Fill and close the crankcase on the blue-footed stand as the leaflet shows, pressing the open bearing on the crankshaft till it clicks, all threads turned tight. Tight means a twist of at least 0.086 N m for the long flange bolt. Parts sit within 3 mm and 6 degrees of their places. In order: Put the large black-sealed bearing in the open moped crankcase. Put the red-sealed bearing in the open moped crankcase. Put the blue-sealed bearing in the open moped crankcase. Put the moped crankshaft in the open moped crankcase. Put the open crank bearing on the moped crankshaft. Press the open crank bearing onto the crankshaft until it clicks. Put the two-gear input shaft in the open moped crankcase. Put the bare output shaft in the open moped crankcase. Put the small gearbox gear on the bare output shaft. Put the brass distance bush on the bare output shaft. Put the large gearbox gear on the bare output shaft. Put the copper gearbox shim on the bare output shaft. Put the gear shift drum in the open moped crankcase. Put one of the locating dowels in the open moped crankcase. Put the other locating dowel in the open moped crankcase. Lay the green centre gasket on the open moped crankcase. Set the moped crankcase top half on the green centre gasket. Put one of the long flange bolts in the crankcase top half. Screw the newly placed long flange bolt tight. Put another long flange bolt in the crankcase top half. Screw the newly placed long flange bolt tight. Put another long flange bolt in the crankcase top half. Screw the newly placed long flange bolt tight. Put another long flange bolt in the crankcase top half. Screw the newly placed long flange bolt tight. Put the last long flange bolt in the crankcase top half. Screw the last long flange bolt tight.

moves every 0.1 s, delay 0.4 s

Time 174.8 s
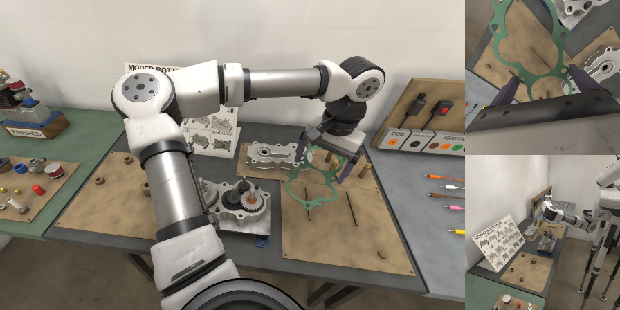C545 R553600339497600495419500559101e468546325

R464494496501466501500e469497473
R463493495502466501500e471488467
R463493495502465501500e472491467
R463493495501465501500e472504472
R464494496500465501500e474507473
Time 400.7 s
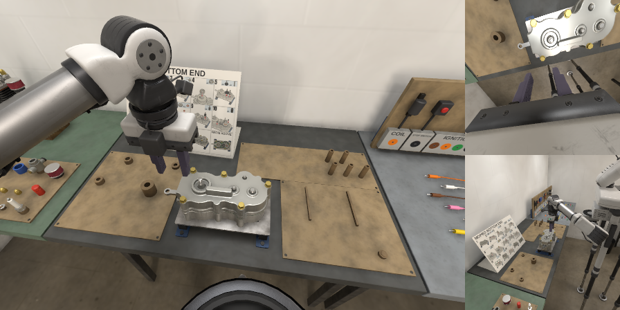C545 R471581321500600500599500486040e418550253

hold
hold
hold
hold
hold
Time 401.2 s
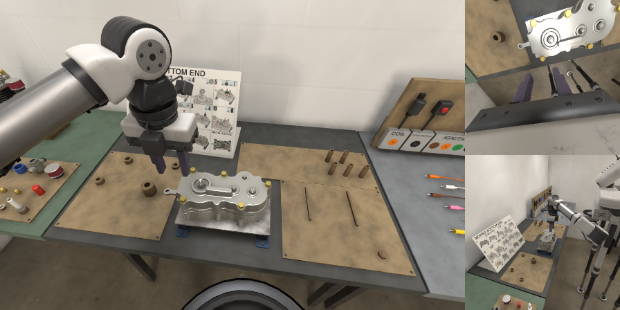C545 R471581321500600500599500486040e418550253

done
